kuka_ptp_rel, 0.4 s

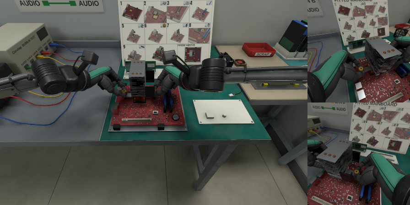R joints 115 45 -114 111 45 -34 107, 582 -19 60, 8 56 -82, 100 -2 8, 5, tips 15 31 124, 16 57 126, 7 45 62, -10 43 56, -22 41 51. L joints 95 60 -91 111 61 -33 73, 582 94 58, 4 -58 -81, -100 3 -7, 5, tips 18 -31 125, 16 -58 126, 7 -45 63, -10 -43 56, -22 -42 51. Torso joints 161. Base. Camera 190 -2 403, 70 -2 -72, -2 -100 0

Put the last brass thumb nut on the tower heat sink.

R: PTP_REL {A1 -2.11, A2 -1.74, A3 2.68, A4 3.39, A5 -7.69, A6 -13.00, A7 14.09}
R: GRIP(0.0)
L: PTP_REL {A1 0.94, A2 -1.58, A3 -0.21, A4 -6.59, A5 24.59, A6 2.28, A7 -29.72}
L: GRIP(0.0)
L: SET_thumb({thumb_x 1.0, thumb_y -6.7, thumb_z -3.2})
L: SET_index({index_x 1.1, index_y 5.7, index_z -2.3})
